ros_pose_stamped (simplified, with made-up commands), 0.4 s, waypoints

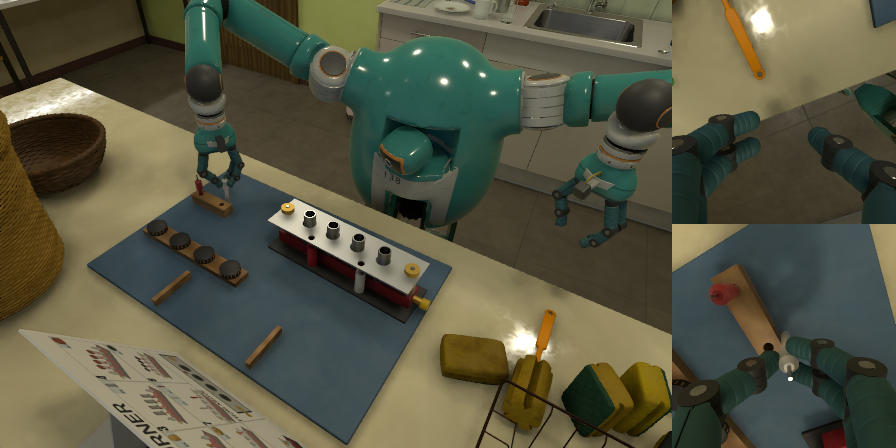R 292 -418 92, 0 0 -100, -78 63 0, 4, tips 0 -11 145, 12 10 146, -12 11 146. L 318 313 190, -1 0 -100, -64 -77 1, 37, tips 0 28 146, 12 -27 147, -12 -26 146. Base. Camera 970 66 683, -71 -21 -67, -31 95 2
right_pose: {position: {x: 0.2916, y: -0.4183, z: 0.0916}, orientation: {x: -0.433, y: 0.901, z: 0.002, w: 0.001}}
right_gripper: {position: 0.0039}
right_thumb: {thumb_x: 0.0000, thumb_y: -0.0106, thumb_z: 0.1450}
right_index: {index_x: 0.0115, index_y: 0.0096, index_z: 0.1462}
right_middle: {middle_x: -0.0115, middle_y: 0.0111, middle_z: 0.1460}
left_pose: {position: {x: 0.3179, y: 0.3126, z: 0.1898}, orientation: {x: 0.941, y: -0.339, z: -0.006, w: 0.004}}
left_gripper: {position: 0.0375}
left_thumb: {thumb_x: 0.0000, thumb_y: 0.0279, thumb_z: 0.1458}
left_index: {index_x: 0.0115, index_y: -0.0270, index_z: 0.1468}
left_middle: {middle_x: -0.0115, middle_y: -0.0264, middle_z: 0.1465}
base: {forward: 0.0000, left: 0.0000, turn_left: 0.000}

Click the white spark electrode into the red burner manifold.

right_pose: {position: {x: 0.3076, y: -0.3781, z: 0.1600}, orientation: {x: -0.627, y: 0.779, z: 0.001, w: 0.001}}
right_gripper: {position: 0.0000}
right_thumb: {thumb_x: 0.0000, thumb_y: 0.0026, thumb_z: 0.1387}
right_index: {index_x: 0.0115, index_y: -0.0019, index_z: 0.1414}
right_middle: {middle_x: -0.0115, middle_y: 0.0004, middle_z: 0.1413}
left_pose: {position: {x: 0.3178, y: 0.3127, z: 0.1898}, orientation: {x: 0.941, y: -0.339, z: -0.006, w: 0.004}}
left_gripper: {position: 0.0372}
left_thumb: {thumb_x: 0.0000, thumb_y: 0.0278, thumb_z: 0.1459}
left_index: {index_x: 0.0115, index_y: -0.0274, index_z: 0.1460}
left_middle: {middle_x: -0.0115, middle_y: -0.0261, middle_z: 0.1462}
base: {forward: 0.0000, left: 0.0002, turn_left: 0.000}
